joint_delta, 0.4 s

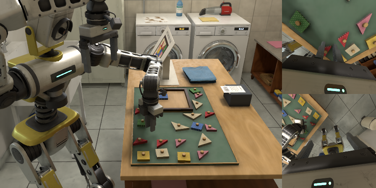R joints 150 14 -108 82 -33 99 -117, 340 -33 438, 0 0 -100, 0 -100 0, 110. L joints 60 52 -65 120 -105 100 -48, 371 202 72, -1 0 -100, 93 -36 -1, 25. Torso joints 399. Base. Camera 876 -600 743, -50 72 -48, 83 56 -1

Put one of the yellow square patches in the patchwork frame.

R500500500499501501500500 L561319440381479512564500 B500500500
